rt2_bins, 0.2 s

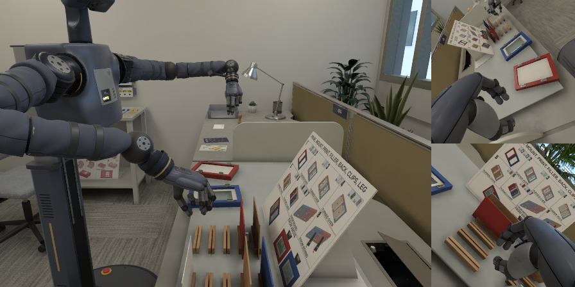R 468 -310 156, 12 4 -99, 94 33 12, 18, tips 15 32 123, 24 65 124, 6 66 124, -10 40 65, -22 39 58. L 503 445 266, 0 0 -100, -16 99 0, 32, tips 15 -23 124, 24 -70 125, 7 -71 126, -10 -40 66, -21 -39 59. Base. Camera 600 -990 541, -11 95 -29, 99 11 -1

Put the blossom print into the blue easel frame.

0 130 91 132 128 129 110 215 128 128 128 128 128 128 128 128 128 128 128 128 128 128 128 128 128 128 128 128 128 170 128 128 128 128 128 128 128 128 128 128 128 128 128 128 128 128 128 128
